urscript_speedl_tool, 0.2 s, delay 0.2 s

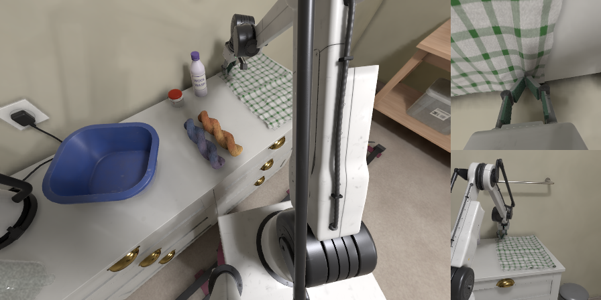R 8 544 802, -22 93 30, -80 0 -60, 4. Camera 1386, 0 86 52, 100 0 0

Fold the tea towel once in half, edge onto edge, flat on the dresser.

speedl(in_tool([-0.001, 0.001, -0.001, 0.00, 0.00, 0.00]), a=5)
rq_move(219)
